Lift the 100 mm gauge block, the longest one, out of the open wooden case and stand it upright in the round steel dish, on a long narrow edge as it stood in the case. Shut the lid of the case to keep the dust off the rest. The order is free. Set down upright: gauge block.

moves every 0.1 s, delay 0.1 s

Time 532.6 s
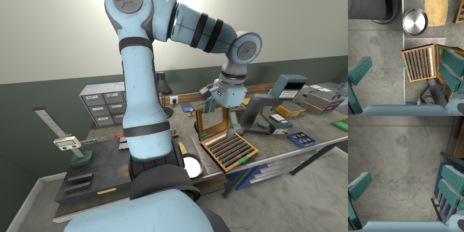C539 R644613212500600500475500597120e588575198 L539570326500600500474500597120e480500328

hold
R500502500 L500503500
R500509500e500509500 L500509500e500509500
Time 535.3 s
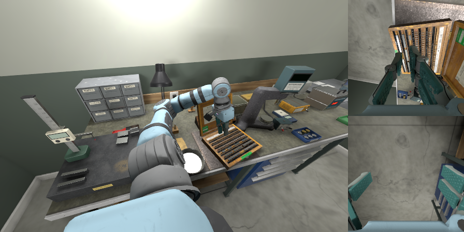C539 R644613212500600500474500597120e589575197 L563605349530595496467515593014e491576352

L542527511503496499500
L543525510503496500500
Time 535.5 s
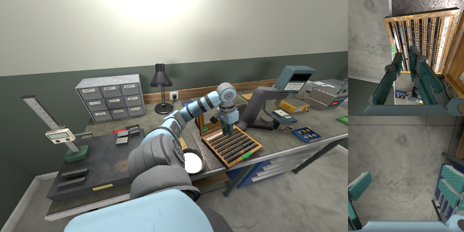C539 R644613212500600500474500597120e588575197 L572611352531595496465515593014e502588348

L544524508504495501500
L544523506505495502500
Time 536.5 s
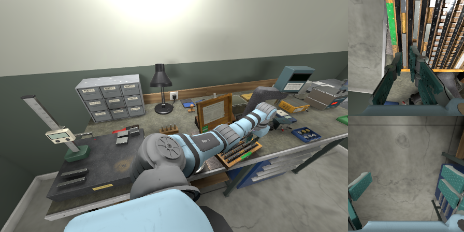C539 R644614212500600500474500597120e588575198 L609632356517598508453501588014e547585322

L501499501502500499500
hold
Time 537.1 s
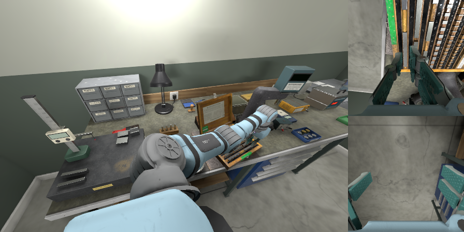C539 R644613212500600500474500597120e588575198 L611636356518598510453500588014e548585321

L501518499
L500514500
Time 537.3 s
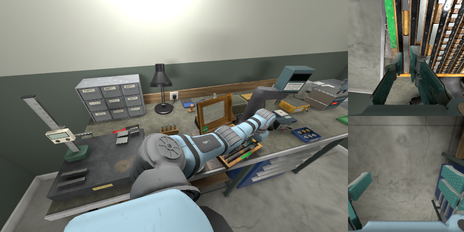C539 R644614212500600500474500597120e588575198 L611640356518598510453500588014e548585320

L500510500
L500507500
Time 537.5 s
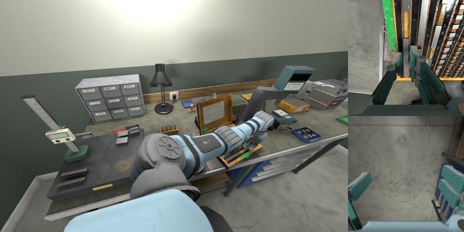C539 R644614212500600500474500597120e588575198 L611643356518598510453500588014e548585320

L500504500
hold
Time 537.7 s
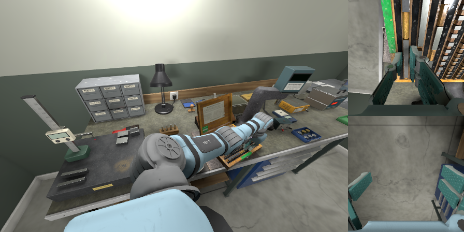C539 R644613212500600500474500597120e589575198 L611644356518598510453500588014e549585320

L500503500
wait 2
L500502500500500500486
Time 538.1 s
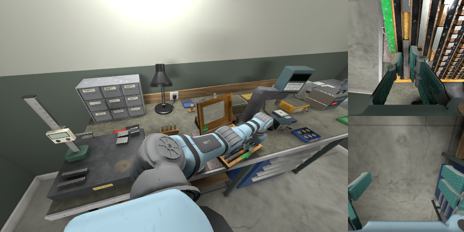C539 R644613212500600500474500597120e589575198 L611644356518598510453500588014e549585320

L500501500
L500500500
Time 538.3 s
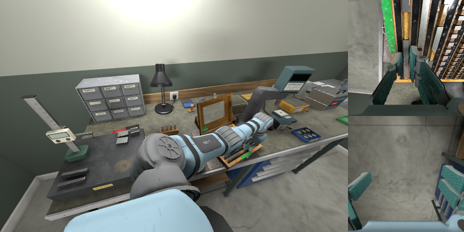C539 R644613212500600500474500597120e589575198 L611644356518598510453499588011e549585320

hold
hold
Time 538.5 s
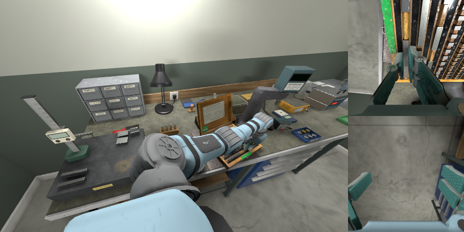C539 R644613212500600500474500597120e588575198 L611644356518598510453500588009e549586319

hold
hold
L500495500
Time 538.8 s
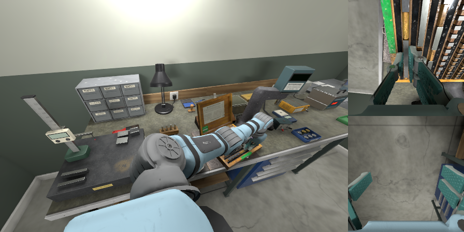C539 R644613212500600500474500597120e588575198 L611644356518598510453500588009e548586320

L500489500
L500483500
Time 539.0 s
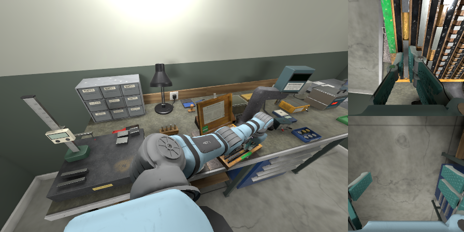C539 R644614212500600500474500597120e588575197 L611643356518598510453500588009e548586319

L499479499
L499478499
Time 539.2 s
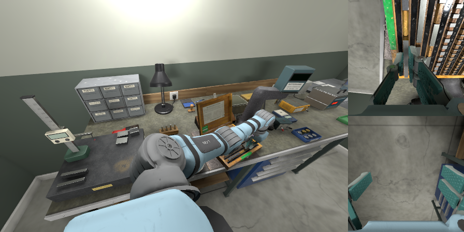C539 R643614212500600500474500597120e588575197 L611639355518598510453500588009e548586319

L500481500
L500488500
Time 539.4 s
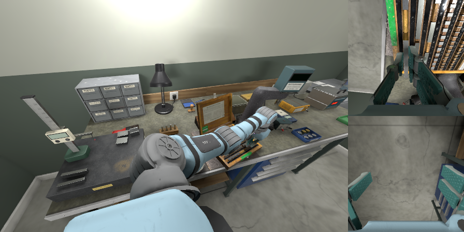C539 R644614212500600500474500597120e588575197 L611635356518598510453500588009e548586320

hold
hold
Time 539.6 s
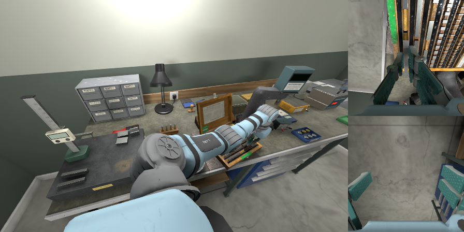C539 R644614212500600500474500597120e588575197 L611633356518598510453500588009e548585320

hold
hold
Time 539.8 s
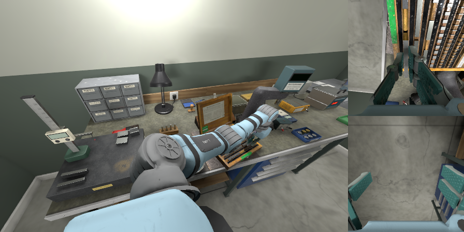C539 R644614212500600500474500597120e588575197 L611633356518598510453500588009e548585320

hold
L500497499
L500497499
hold
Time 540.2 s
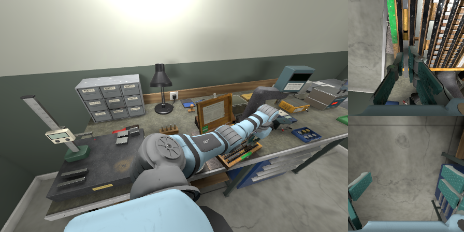C539 R644614212500600500474500597120e588575197 L611633356518598510453500588009e548585320

hold
L491496500499495499500
L481493500498490498500
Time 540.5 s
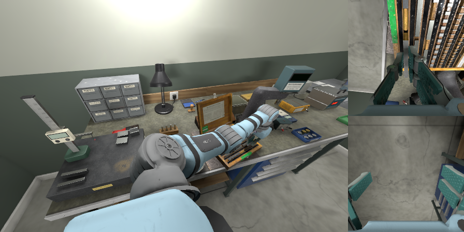C539 R644614212500600500474500597120e588575197 L611633355518598510453500588009e548585320

L472493500497487497500
L467493500497486498500
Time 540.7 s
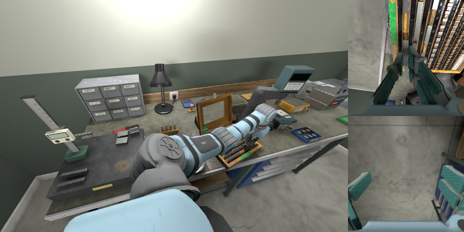C539 R643614212500600500474500597120e588575197 L607632356519598510447502585009e544590321

L464493500497484498500
L462494498496483498500
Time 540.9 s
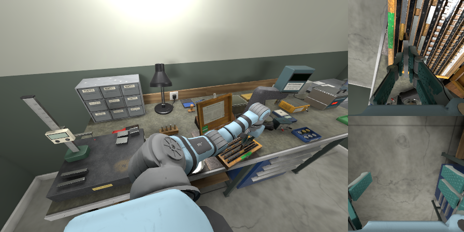C539 R644614212500600500474500597120e588575197 L600630355521597511438505578009e538596324

L460496497496482498500
L460498496497482499500
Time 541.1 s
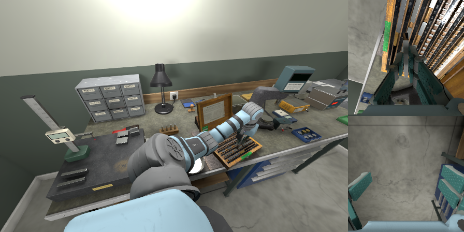C539 R644614212500600500474500597120e588575197 L593629355522597511429508570009e530600327

L460499495497482499500
L459500494497482499500
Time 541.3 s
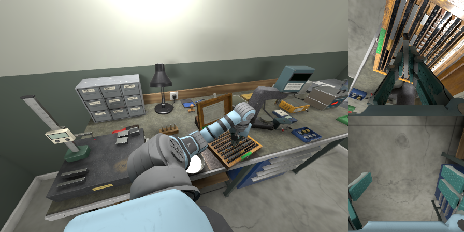C539 R644614212500600500475500597120e588575197 L584629354522597513420511559009e522603330

L460500492498483500500
L461500490498482501500
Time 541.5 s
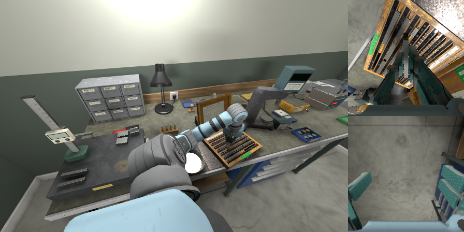C539 R644614212500600500475500597120e588575197 L576629353522596514413513548009e512604334

L462499489498482502500
L462499488498482502500
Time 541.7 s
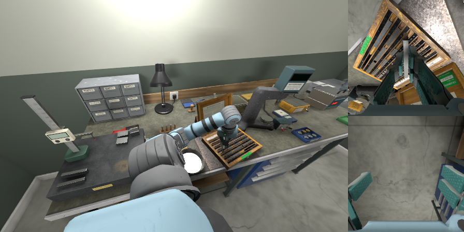C539 R644613212500600500474500597120e588575197 L567629350520596517407514535009e504603337

L463499487498482503500
L463499486499482504500
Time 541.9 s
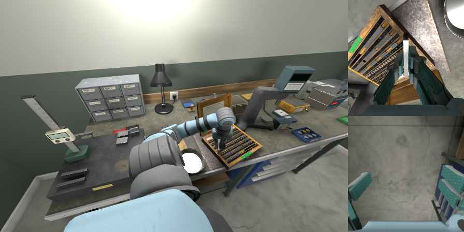C539 R644614212500600500475500597120e588575197 L559629348517597518403513522009e496600340

L464499485499482504500
L465500484499482504500
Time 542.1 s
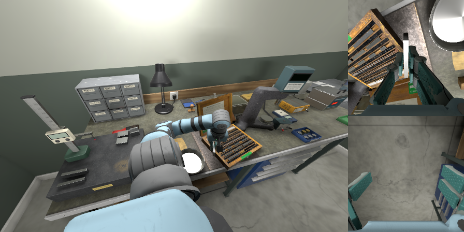C539 R644614212500600500474500597120e588575197 L552629345513597520401511509009e490597343

L466501484499482505500
L466502485499482505500
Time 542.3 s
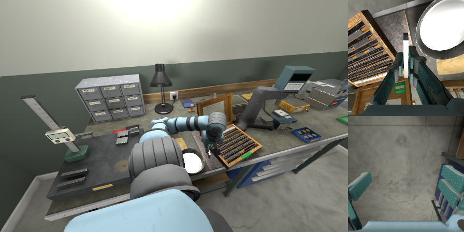C539 R644614212500600500474500597120e588575197 L544629341508597521401509495009e485593345

L468503486499483505500
L471504487499485505500
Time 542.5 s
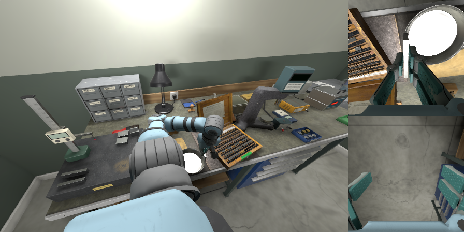C539 R644614212500600500475500597120e588575197 L537630338502598521402506482009e482590346

L479503490499488504500
L486501493500491503500
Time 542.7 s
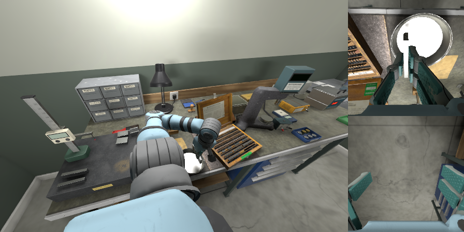C539 R644614212500600500474500597120e588575197 L531631335497598520405503470009e479587347

L492500496500495502500
hold
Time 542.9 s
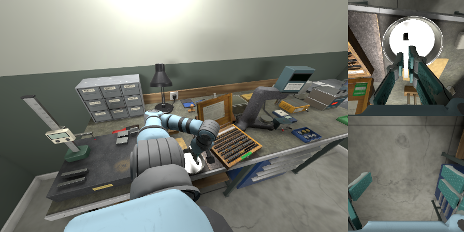C539 R644613212500600500475500597120e589575197 L528632333493598520407501464009e478586347

hold
L500498500
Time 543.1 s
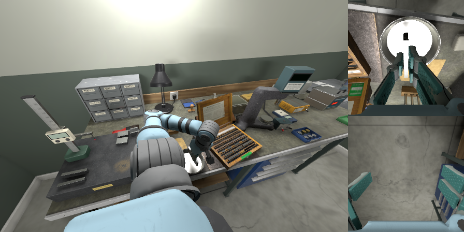C539 R644614212500600500474500597120e588575197 L527632333492598519407500463009e478586347

L499499500
L496501498
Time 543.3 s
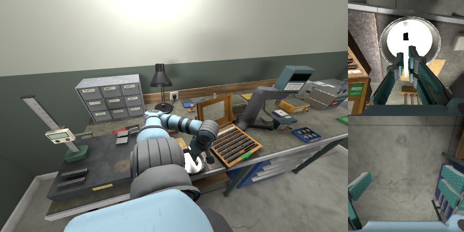C539 R644614212500600500474500597120e588575197 L527632333492598519407500463009e478586347

L493504495
L494510496
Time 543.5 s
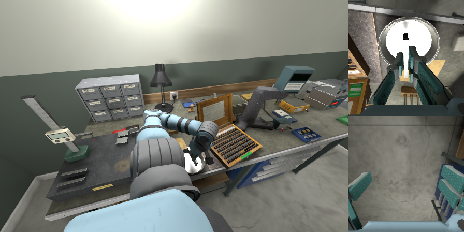C539 R644614212500600500474500597120e588575197 L526633333493598519407500463009e477585348

L497515498
L499514499
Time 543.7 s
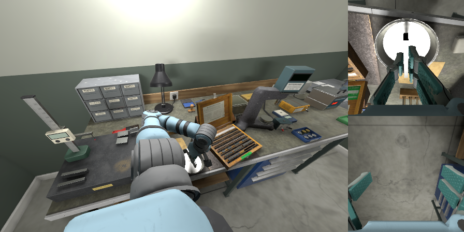C539 R644614212500600500474500597120e588575197 L525636332493598519407500463009e476586347

L500511499
L500508499
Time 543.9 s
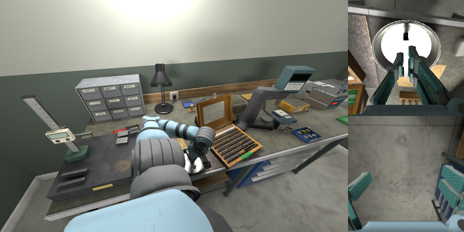C539 R644613212500600500474500597120e588575197 L525640332492598519407500463009e475591344

L500505499
L499502499
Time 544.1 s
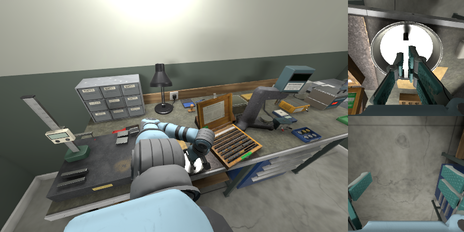C539 R644614212500600500474500597120e588575197 L525642332492598519407500463009e474593342

hold
hold
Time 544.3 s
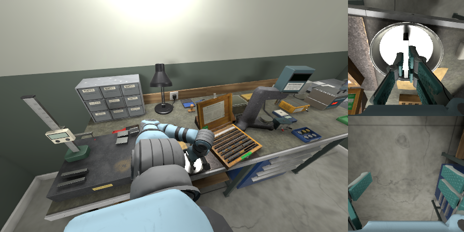C539 R644614212500600500474500597120e588575197 L525642332492598519407500463009e474595342

hold
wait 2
L501499500
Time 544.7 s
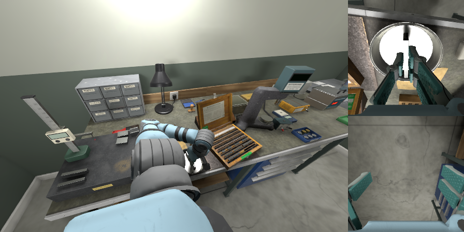C539 R644614212500600500474500597120e588575197 L525642332492598519407500463009e474594342

hold
L500499500
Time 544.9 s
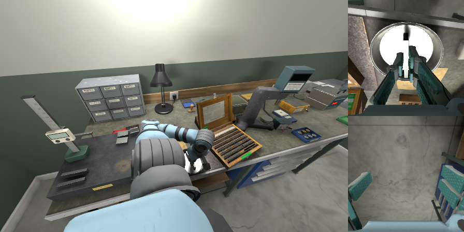C539 R644614212500600500474500597120e588575197 L525642332492598519407500462009e474595341

hold
hold
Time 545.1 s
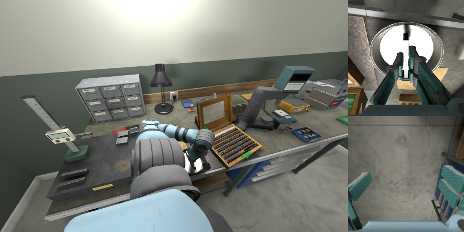C539 R644614212500600500474500597120e588575198 L525642332492598520407500463009e474595342

L500500500500500500519
hold
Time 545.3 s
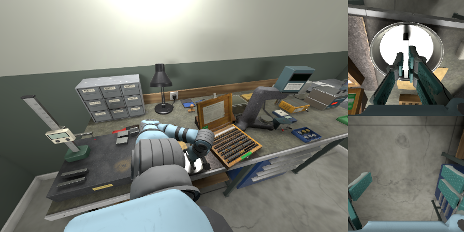C539 R644614212500600500474500597120e588575197 L525642332492598520407500463009e474595342

hold
hold
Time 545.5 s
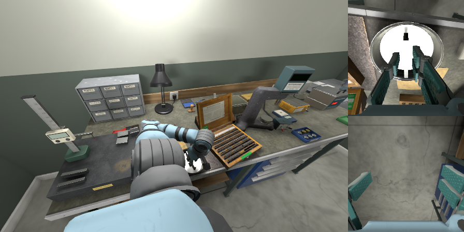C539 R644614212500600500474500597120e588575198 L525642332492598520407500463028e474595342

hold
hold
L500489500500501500508
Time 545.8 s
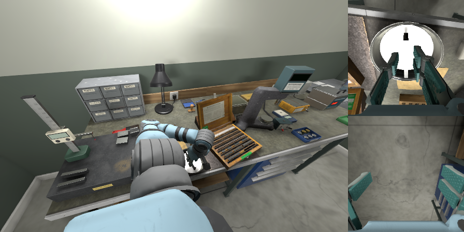C539 R644614212500600500474500597120e588575198 L525642332492598520407500463028e474595342

L501479502501503500500
L506478509503508501500
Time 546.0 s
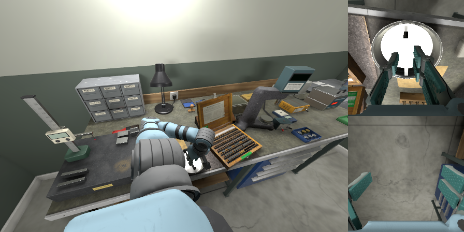C539 R644614212500600500474500597120e588575198 L525639333493598520407501464030e474593343

L512482517504514501500
L518483525505517501500
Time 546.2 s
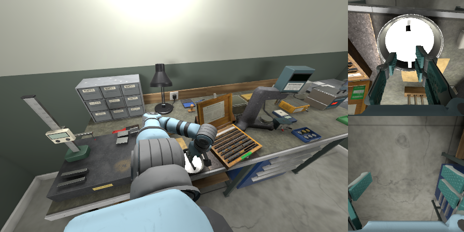C539 R644613212500600500474500597120e589575198 L527635335494597523404501471036e476588346

L522482531507517501500
L525481535507518500500
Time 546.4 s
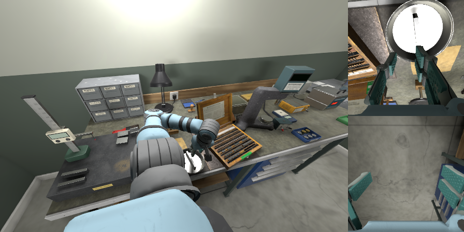C539 R644614212500600500474500597120e588575198 L531631341496596527401500484036e478585348

L526480537507518500500
L527478539508518500500
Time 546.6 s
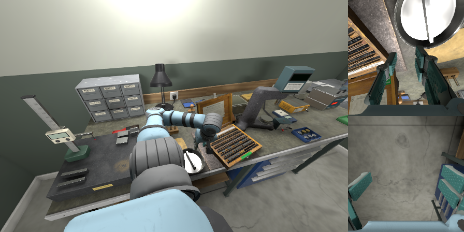C539 R644614212500600500474500597120e588575198 L537627349499595532400500497036e480584349

L528478539509518500500
L528477539509518500500
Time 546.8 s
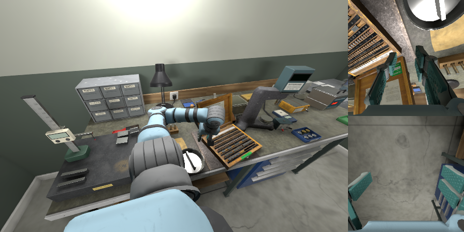C539 R644614212500600500474500597120e588575198 L543622358503593536401499510036e483583350

L528476539509518501500
L527475538509518501500
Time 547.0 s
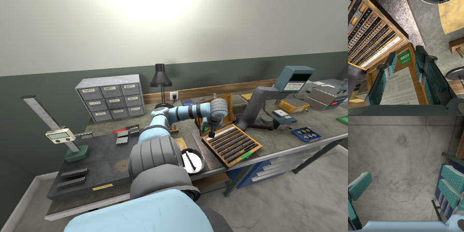C539 R644613212500600500474500597120e588575198 L549617366507592540403497524036e487584350

L527474536509517501500
L528472536510517502500
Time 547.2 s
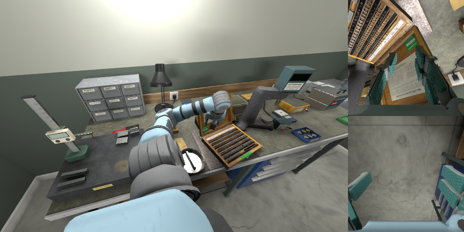C539 R644614212500600500474500597120e588575197 L554611374511590543407494536036e492586349

L528470535510517503500
L528470533510517503500
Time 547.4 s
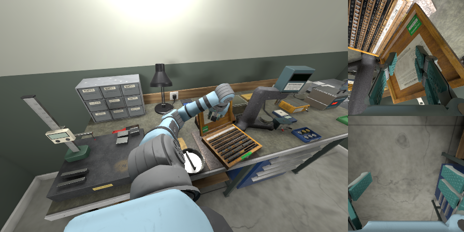C539 R644613212500600500474500597120e588575198 L560605382515588545413490548036e499587348

L528470532511517503500
L528471531511516504500
